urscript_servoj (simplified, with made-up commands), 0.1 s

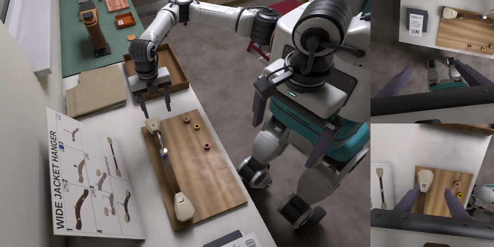R joints 99 67 -93 103 -86 94 -36, 443 -363 134, 1 0 -100, -95 31 -1, 72. L joints 135 25 -97 93 132 -101 70, 373 85 359, 0 0 -100, 0 -100 0, 128. Torso joints 312. Base. Camera 698 237 820, -33 -54 -77, -79 61 -9
right: servoj([1.7304, 1.1752, -1.6227, 1.7927, -1.4952, 1.6477, -0.6351])
right: rq_move(111)
left: servoj([2.3563, 0.4351, -1.6844, 1.6201, 2.2954, -1.7560, 1.2132])
left: rq_move(0)
set_torso([0.312])
set_base([0.000, 0.000, 0.0000])

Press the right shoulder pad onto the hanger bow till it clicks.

right: servoj([1.7737, 1.2229, -1.5869, 1.8967, -1.4502, 1.7154, -0.5718])
